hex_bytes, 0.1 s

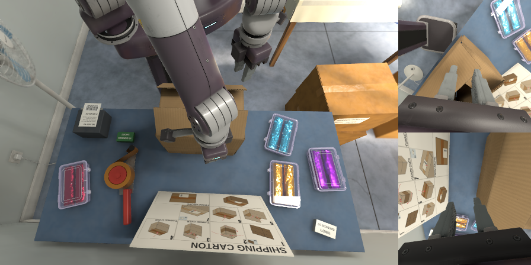R 18 492 127, 2 100 -3, -24 4 97, 35. L 120 467 360, 0 100 -1, 47 -1 -88, 30. Base. Camera 825, -2 94 34, 100 2 0

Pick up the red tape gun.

92B77D8BE7DD81898998F7F7801800800800800AEE800800800
